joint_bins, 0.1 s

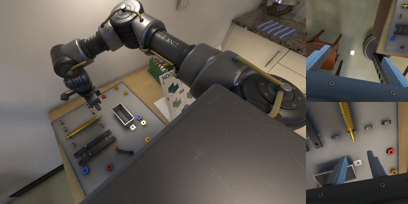R joints 92 6 -110 83 -70 0 79, 559 -71 122, 9 -1 -100, 100 -4 9, 43. L joints 150 51 -135 118 -79 33 136, 420 400 396, 0 0 -100, -17 -98 0, 110. Torso joints 812. Base. Head -42 56. Camera 103 -47 675, 42 -37 -83, -67 -74 0

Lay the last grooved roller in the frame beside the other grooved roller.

124 112 127 105 127 136 121 101 128 128 128 128 128 128 128 255 128 128 128 128 128 128
